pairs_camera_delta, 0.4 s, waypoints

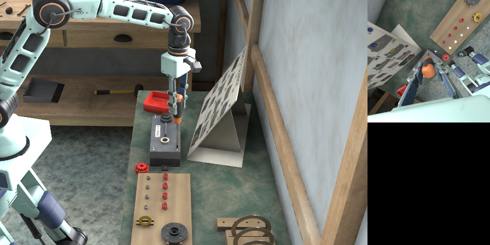R -20 -56 1533, -3 83 56, -59 44 -68, 32. Base. Camera 1051, 3 -83 -56

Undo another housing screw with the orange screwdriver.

position x=+0 y=+6 z=-1 rotation rx=+1.3 ry=-46.5 rz=-30.9 grip=-32 | base forward=+0 left=+0 turn_left=+0.0
